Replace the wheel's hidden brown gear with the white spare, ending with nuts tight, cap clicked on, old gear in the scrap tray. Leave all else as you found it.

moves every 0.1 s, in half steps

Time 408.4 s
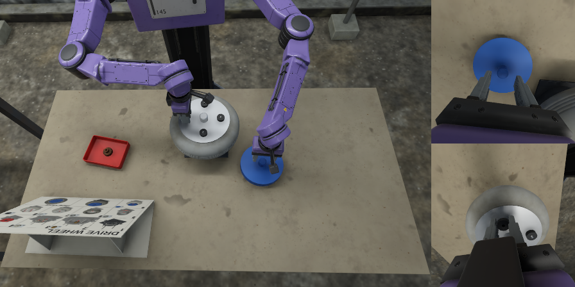C565 R470698367500600500508500600026e392656394 L536721336500600500401500511050e559655416

R500510500 L503510500
R500520500500508500500 L503522500
R500522500500546500500e499506501 L503538500
R500514500500590500500e493486499 L503548500
R500504500500626500500e493470496 L503548500
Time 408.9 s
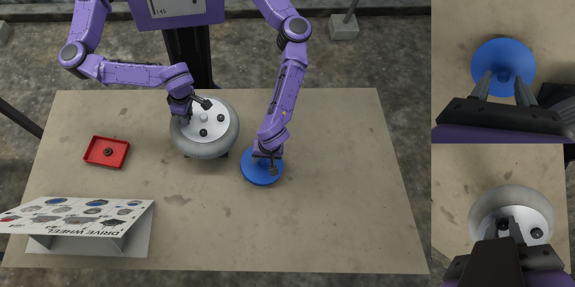C565 R470700367500600500536500593026e392656394 L537727336500600501401500511050e558657416

R500504500500644500500 L503538500
R499504499500648500500e493462496 L499524499
R499504499500650500500 L500512500500500500460
R499504499500650500500e497462497 L500504500500500500460
R499504499500650500500 L501500499500500500460
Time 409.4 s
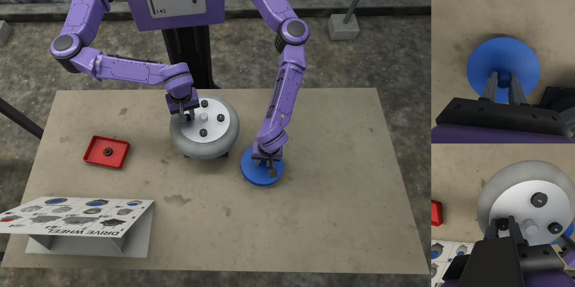C565 R470700367500600500596500528026e390647393 L537731336500600501401500512027e557659416

R499504499500650500500e500462497 L501500499500500500490
R499504499500650500500 L500498497500500500490
R499502499500650500500e506460500 L499490499500500500490
R499502499500650500500 L499480499
R499502499500650500500e503460503 L500464500
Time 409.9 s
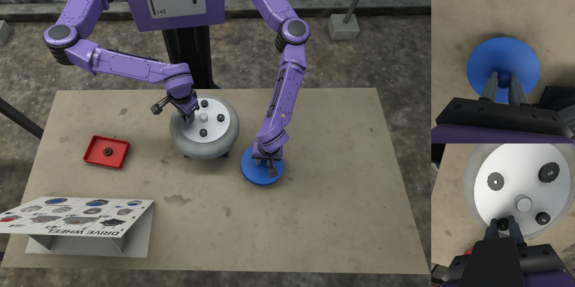C565 R470700367500600500565500424026e391639393 L537729336500600500401500511026e557659416

R499502499500650500500 L500456500
R499502499500650500500e507458504 L500456500
R499502499500650500500 L499464499
R499502499500650500500e510456507 L500478500
R499502499500650500500
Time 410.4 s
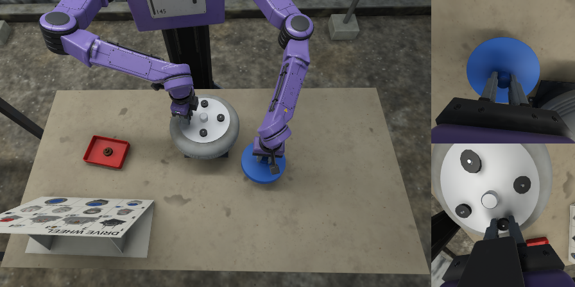C565 R470700367500600500466500406026e393629394 L537722336500600500401500512026e559655416

R497502500500650500500e513456509
R497502500500648500500
R497502500500648500500e516454512
R497502500500648500500
R497502500500650500500e522454514
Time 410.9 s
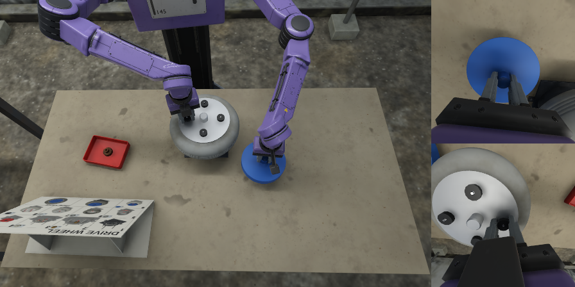C565 R470700367500600500402500481026e396620396 L537722336500600501401500512026e559655416

R499502501500650500500
R499502501500650500500e528452520
R500502500500634500500
R500502500500558500500e510486507
R500502500500468500515
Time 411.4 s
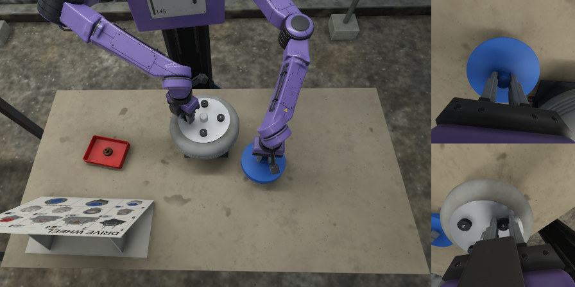C565 R470700367500600500419500559028e401611400 L537722336500600501401500512026e559655416

R500502500500396500500e475538483
R499500499500362500500
R499500499500352500500e471552482
R500500500500350500500
R500500500500350500500e474556484
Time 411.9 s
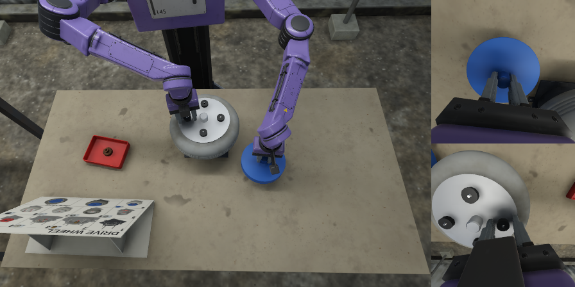C565 R470701367500600500402500479041e396619396 L537722336500600501401500512026e559655416

R500498500500350500500
R500500500500352500500e481550488
R499500501499352499500
R499500501499352499500e487550491
R500500500500350500500
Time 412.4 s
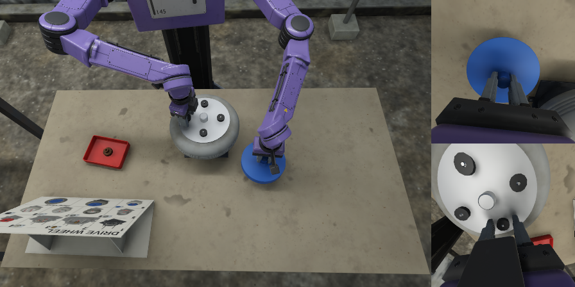C565 R470701367500600500479500402041e392629394 L537722336500600501401500512026e559655416

R500500500500350500500e493550493
R500500500499350501500
R500500500500350500500e493550496
R499500501500352500500
R500500500500352500500e494550497
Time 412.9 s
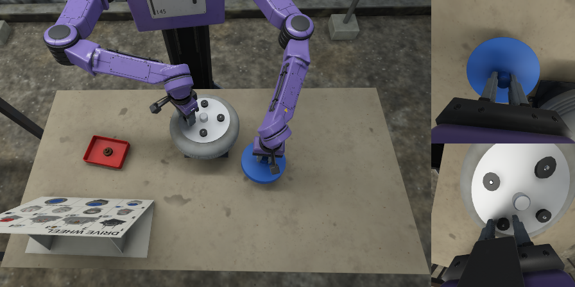C565 R470701367500600500567500425041e391639393 L537722336500600501401500512026e559655416

R500500500499352499500
R500500500499350499500e500546500
R500500500500350500500 Le500508503
R499500501500350500500
R500500500500350500500e503542503
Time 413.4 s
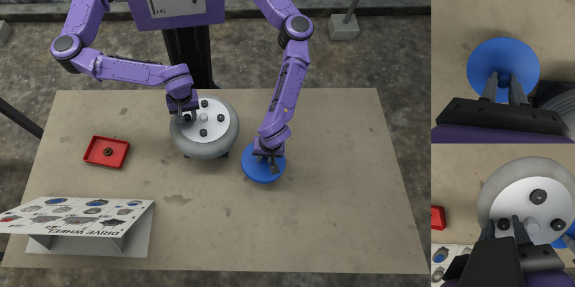C565 R470701367500600500595500530041e391648393 L537722336500600501401500512026e559656416

R500500500500350500500
R500500500500350500500e503544506
R500500500499352499500
R500500500499366499460e505542507
R499500501500444500500
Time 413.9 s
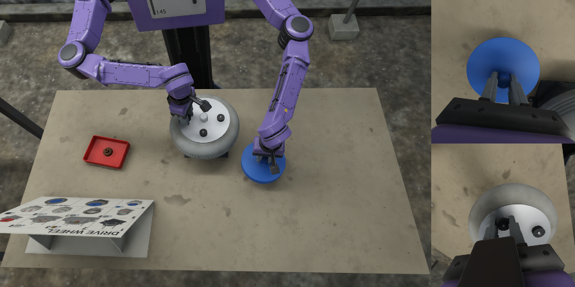C565 R470701367500600500526500597025e391655394 L537722336500600501401500512026e559656416

R499500501499534501500e501494499
R499500499500606500500
R499500499500638500500e497464494
R499500499500646500500
R499500499500650500500e496458496
